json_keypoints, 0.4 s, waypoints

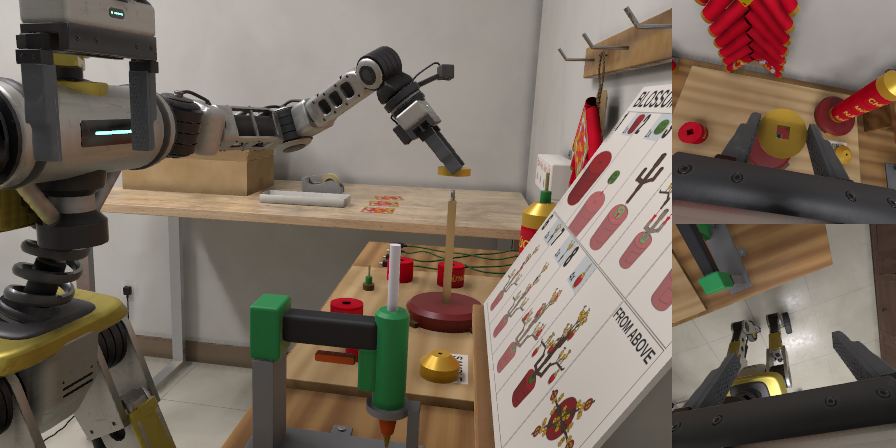R 275 -220 353, 0 0 -100, 0 -100 0, 110. L 504 377 292, 66 4 -75, 7 -100 0, 55. Base. Camera 643 -654 392, -31 93 -20, 95 33 2
{"right": {"points": [275.2, -220.3, 472.7, 275.3, -155.0, 352.8, 275.2, -285.0, 352.6]}, "left": {"points": [425.0, 372.0, 382.7, 506.3, 339.7, 292.4, 501.4, 414.2, 292.2]}, "base": [0.0, 0.0, 0.000]}

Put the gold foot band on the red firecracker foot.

{"right": {"points": [275.3, -220.4, 473.4, 275.4, -155.1, 353.5, 275.3, -285.1, 353.2]}, "left": {"points": [426.1, 372.9, 230.2, 507.1, 343.3, 140.0, 502.7, 412.0, 139.7]}}
